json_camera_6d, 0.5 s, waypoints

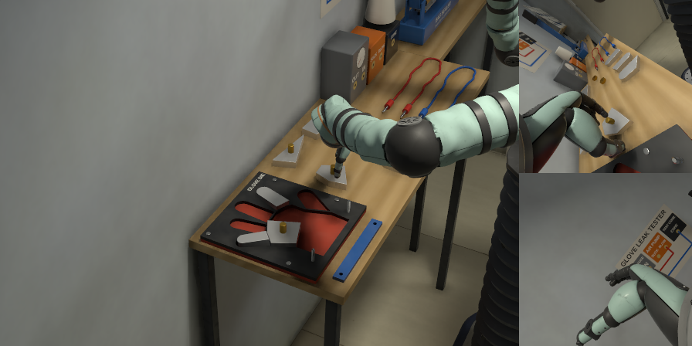R 304 -481 1646, -90 13 -42, -42 -50 76, 81, tips 13 -10 103, 18 89 104, 3 89 105. L 172 -17 1696, -7 78 62, -30 58 -76, 29, tips 13 -10 104, 13 -68 105, 5 -36 63. Base. Camera 1096, -2 -80 -60
{"right": {"position": [0.304, -0.481, 1.646], "rotation": [0.113, -0.855, -0.506, -0.420, -0.503, 0.756], "gripper": 0.081, "thumb": [0.013, -0.010, 0.103], "index": [0.018, 0.089, 0.104], "middle": [0.003, 0.089, 0.105]}, "left": {"position": [0.172, -0.017, 1.696], "rotation": [0.952, 0.237, -0.193, -0.298, 0.577, -0.760], "gripper": 0.029, "thumb": [0.013, -0.010, 0.104], "index": [0.013, -0.068, 0.105], "middle": [0.005, -0.036, 0.063]}, "base": [0.000, 0.000, 0.000]}

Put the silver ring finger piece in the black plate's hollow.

{"right": {"position": [0.305, -0.482, 1.647], "rotation": [0.114, -0.855, -0.505, -0.420, -0.502, 0.756], "gripper": 0.081, "thumb": [0.013, -0.010, 0.103], "index": [0.018, 0.089, 0.104], "middle": [0.003, 0.089, 0.105]}, "left": {"position": [0.320, -0.097, 1.802], "rotation": [0.808, 0.179, -0.562, -0.566, 0.506, -0.651], "gripper": 0.030, "thumb": [0.013, -0.010, 0.105], "index": [0.013, -0.069, 0.106], "middle": [0.005, -0.036, 0.063]}, "base": [0.000, 0.000, 0.000]}
